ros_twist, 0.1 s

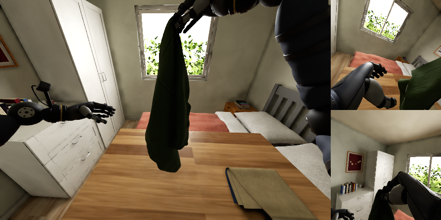R 549 -6 736, 15 79 -60, 74 32 60, 0, tips 16 40 126, 21 52 126, 8 52 126, -12 47 121, -28 49 109. L 532 270 422, 9 -89 -45, -100 -10 0, 73, tips 15 -2 124, 21 -91 126, 4 -91 125, -13 -91 121, -27 -92 108. Base. Head 3 29. Camera 141 5 668, 88 4 -48, 5 -100 0

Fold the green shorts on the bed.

right_twist: {linear: {x: -0.005, y: 0.000, z: -0.011}, angular: {x: -0.20, y: -0.48, z: 0.25}}
right_gripper: {position: 0.000}
right_thumb: {thumb_x: 0.000, thumb_y: 0.000, thumb_z: 0.000}
right_index: {index_x: 0.000, index_y: 0.000, index_z: 0.000}
right_middle: {middle_x: 0.000, middle_y: 0.000, middle_z: 0.000}
right_ring: {ring_x: 0.000, ring_y: 0.000, ring_z: 0.000}
right_little: {little_x: 0.000, little_y: 0.000, little_z: 0.000}
left_twist: {linear: {x: 0.000, y: 0.000, z: 0.000}, angular: {x: 0.00, y: 0.00, z: 0.00}}
left_gripper: {position: 0.073}
left_thumb: {thumb_x: 0.000, thumb_y: 0.000, thumb_z: 0.000}
left_index: {index_x: 0.000, index_y: 0.000, index_z: 0.000}
left_middle: {middle_x: 0.000, middle_y: 0.000, middle_z: 0.000}
left_ring: {ring_x: 0.000, ring_y: 0.000, ring_z: 0.000}
left_little: {little_x: 0.000, little_y: 0.000, little_z: 0.000}
cmd_vel: {linear: {x: 0.000, y: 0.000}, angular: {z: 0.00}}
head: {pan: 0.00, tilt: 0.00}
